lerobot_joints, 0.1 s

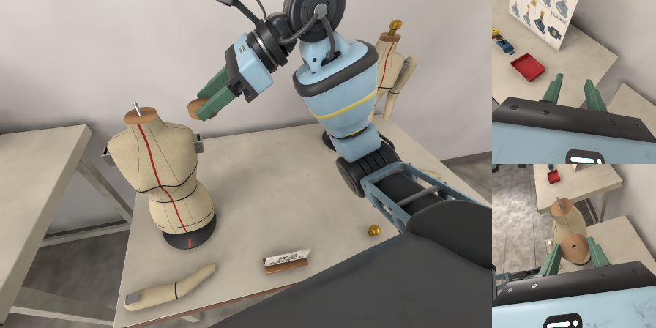R joints 85 21 -21 110 -99 98 -10, 511 -79 411, 20 75 -63, 96 -26 0, 49. L joints 89 72 -48 127 -142 88 67, 547 416 361, 76 34 -56, 39 -92 -2, 42. Torso joints 400. Base. Head -22 48. Camera 190 -29 602, 62 -25 -74, -37 -93 0
{"right_j1.pos": 85.4, "right_j2.pos": 21.4, "right_j3.pos": -21.2, "right_j4.pos": 109.5, "right_j5.pos": -99.3, "right_j6.pos": 97.9, "right_j7.pos": -10.5, "right_grip.pos": 45, "left_j1.pos": 88.7, "left_j2.pos": 71.6, "left_j3.pos": -48.2, "left_j4.pos": 127.0, "left_j5.pos": -142.2, "left_j6.pos": 88.3, "left_j7.pos": 66.9, "left_grip.pos": 38, "t1.pos": 399.5, "forward.pos": 0.0, "left.pos": 0.0, "turn_left.pos": 0.0, "pan.pos": -21.8, "tilt.pos": 48.0}

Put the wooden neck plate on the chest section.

{"right_j1.pos": 92.5, "right_j2.pos": 15.3, "right_j3.pos": -25.6, "right_j4.pos": 103.0, "right_j5.pos": -100.4, "right_j6.pos": 97.3, "right_j7.pos": -9.5, "right_grip.pos": 36, "left_j1.pos": 88.7, "left_j2.pos": 71.7, "left_j3.pos": -48.2, "left_j4.pos": 127.0, "left_j5.pos": -142.1, "left_j6.pos": 88.2, "left_j7.pos": 66.9, "left_grip.pos": 38, "t1.pos": 399.5, "forward.pos": 0.0, "left.pos": -0.1, "turn_left.pos": 0.0, "pan.pos": -21.7, "tilt.pos": 48.0}
